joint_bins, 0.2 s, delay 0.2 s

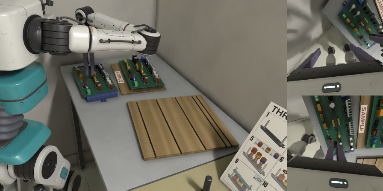R joints 72 50 -73 127 -98 99 59, 354 -188 97, 0 0 -100, 26 -97 0, 11. L joints 148 -2 -135 112 -29 47 -119, 345 22 177, 0 1 -100, 0 -100 -1, 128. Torso joints 348. Base. Camera -607 -643 643, 82 17 -54, 23 -97 3

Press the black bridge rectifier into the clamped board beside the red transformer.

124 119 122 122 119 123 110 0 128 128 128 128 128 128 128 255 128 128 128 128
